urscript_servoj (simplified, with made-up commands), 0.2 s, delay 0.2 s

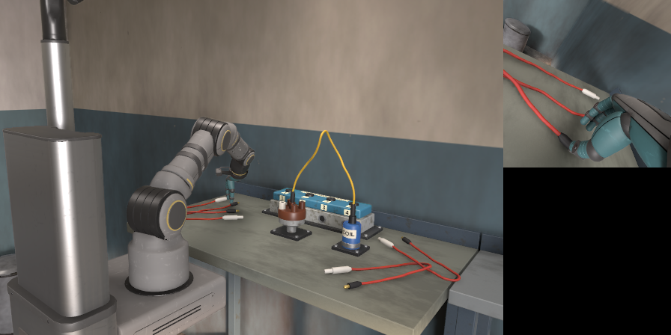R joints -12 50 15 64 20 35 -47, 601 282 55, 0 6 -100, 61 79 5, 28, tips 13 19 105, 17 60 105, 3 59 105. Torso joints 518. Base. Camera -480 -706 463, 76 62 -19, 64 -77 1
servoj([-0.2022, 0.8798, 0.2603, 1.1237, 0.3497, 0.6138, -0.8284])
rq_move(168)
set_thumb([0.013, 0.019, 0.105])
set_index([0.017, 0.060, 0.105])
set_middle([0.003, 0.059, 0.105])
set_torso([0.518])
set_base([0.000, 0.000, 0.0000])

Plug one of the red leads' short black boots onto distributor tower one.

servoj([-0.2054, 0.8749, 0.2588, 1.1537, 0.3435, 0.5710, -0.8412])
rq_move(167)
set_middle([0.003, 0.060, 0.105])
set_base([0.000, 0.000, -0.0003])
